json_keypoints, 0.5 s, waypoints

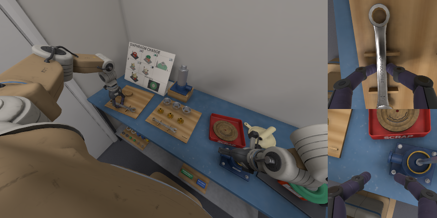R 354 -104 131, 34 18 -92, 20 -97 -12, 39, tips 0 -28 146, 0 28 146. L 369 572 28, 0 0 -100, 99 12 0, 13, tips 0 14 145, 0 -16 146. Base. Head 32 50. Camera 87 44 603, 54 34 -77, 53 -85 0
{"right": {"points": [314.0, -126.0, 241.6, 348.5, -75.3, 134.3, 360.2, -132.7, 127.2], "thumb": [0.0, -28.0, 146.0], "index": [0.0, 27.6, 146.2]}, "left": {"points": [369.1, 572.1, 147.6, 385.5, 574.4, 27.6, 352.8, 570.5, 27.6], "thumb": [0.0, 13.8, 144.9], "index": [0.0, -15.8, 145.8]}, "base": [0.0, 0.0, 0.000], "head": [0.559, 0.870]}

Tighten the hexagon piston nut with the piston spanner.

{"right": {"points": [313.6, -126.2, 241.9, 348.1, -75.4, 134.7, 359.8, -132.8, 127.5], "thumb": [0.0, -27.3, 145.8], "index": [0.0, 27.7, 146.1]}, "left": {"points": [368.8, 572.1, 147.9, 390.2, 575.2, 28.0, 347.9, 569.8, 27.9], "thumb": [0.0, 20.1, 145.4], "index": [0.0, -19.0, 145.8]}}
